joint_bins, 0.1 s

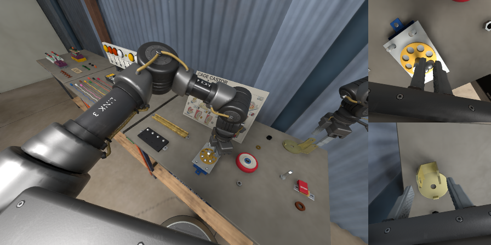R joints 101 31 -140 37 -68 40 18, 635 -535 108, 0 0 -100, -99 15 0, 60. L joints 103 -10 -110 92 -68 13 -58, 448 -60 95, 0 1 -100, -94 -34 0, 15. Torso joints 739. Base. Camera 128 17 596, 68 16 -72, 23 -97 0

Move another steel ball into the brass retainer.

128 128 128 128 128 128 128 139 124 127 125 126 130 124 127 27 128 128 128 128
